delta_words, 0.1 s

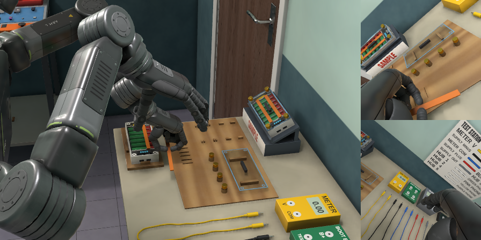R -19 499 810, 0 100 0, 98 0 19, 96, tips 15 -12 123, 21 106 124, 4 106 125, -13 107 122, -28 104 102. L -27 806 1155, 1 100 0, -98 1 -19, 0, tips 18 -35 106, 19 -56 108, 7 -44 65, -10 -40 58, -21 -41 52. Base. Camera 856, 0 52 85, 100 0 0

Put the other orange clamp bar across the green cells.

R right 0 L left 42 down 1 away 43 tipleft 1t500496498i501504498m500499498r499499499l500499499 B500500500
